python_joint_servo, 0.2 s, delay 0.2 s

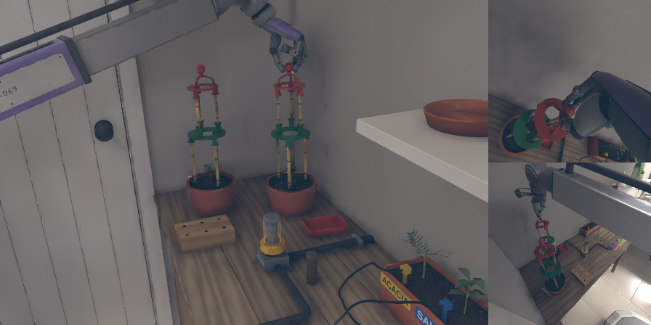R joints 8 105 304 -16 -71 24, 904 -149 415, 1 -2 -100, 86 -52 1, 15, tips 15 32 122, 24 61 122, 6 62 123, -8 28 64, -17 31 56. Torso joints 686. Base. Camera 71 -1038 639, 56 74 -37, 79 -62 -5
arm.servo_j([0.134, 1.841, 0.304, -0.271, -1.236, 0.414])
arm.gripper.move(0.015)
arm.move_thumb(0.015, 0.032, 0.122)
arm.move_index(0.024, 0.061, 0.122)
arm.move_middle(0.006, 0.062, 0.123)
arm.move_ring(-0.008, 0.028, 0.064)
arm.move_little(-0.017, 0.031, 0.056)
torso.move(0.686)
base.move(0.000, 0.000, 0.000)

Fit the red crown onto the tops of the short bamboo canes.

arm.gripper.move(0.025)
arm.move_thumb(0.015, 0.025, 0.122)
arm.move_index(0.024, 0.068, 0.122)
arm.move_middle(0.006, 0.069, 0.123)
arm.move_ring(-0.007, 0.028, 0.066)
arm.move_little(-0.016, 0.031, 0.057)
